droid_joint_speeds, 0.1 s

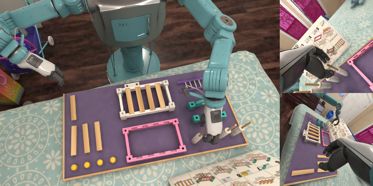R joints 88 78 -41 108 111 -85 -24, 489 -341 264, 1 0 -100, 54 84 0, 32, tips 15 24 124, 24 70 125, 6 70 125. L joints 104 21 -69 57 55 -73 34, 773 180 184, 0 0 -100, -100 0 0, 36, tips 15 -22 125, 24 -72 125, 6 -73 125. Torso joints 122. Base. Camera 916 -65 876, -45 5 -89, 18 98 -3

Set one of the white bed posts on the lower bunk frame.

[0.00, 0.00, 0.00, 0.00, 0.00, 0.00, 0.00, 0.67, 0.000, 0.000, 0.000, 0.000, 0.000, 0.000, 0.000, 0.000, 0.000, -0.31, 0.02, -0.04, 0.02, -0.17, 0.27, 0.09, 0.62, 0.000, 0.000, 0.000, 0.000, 0.000, 0.000, 0.000, 0.000, 0.000, 0.000, 0.000, 0.000, 0.00]
